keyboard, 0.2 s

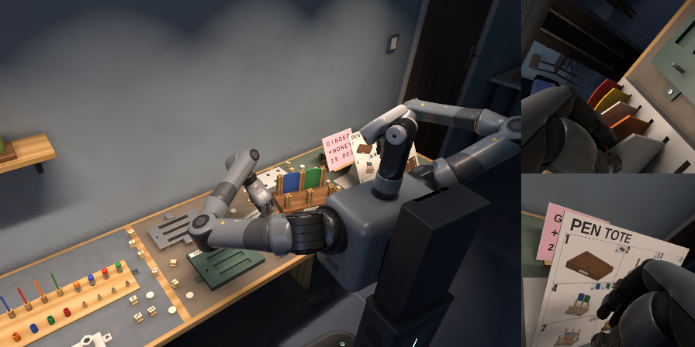R 507 770 1264, 1 100 -1, 11 1 99, 15, tips 17 31 124, 25 63 125, 6 62 125, -13 41 66. L 32 919 1061, 23 95 20, -66 -1 75, 0, tips 16 -37 123, 24 -52 124, 6 -52 124, -13 -40 60. Base. Camera 1012, 1 57 82, 100 -2 0

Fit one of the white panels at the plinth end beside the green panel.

L> d3 r25 w3 q1 ring 0 -1 -2
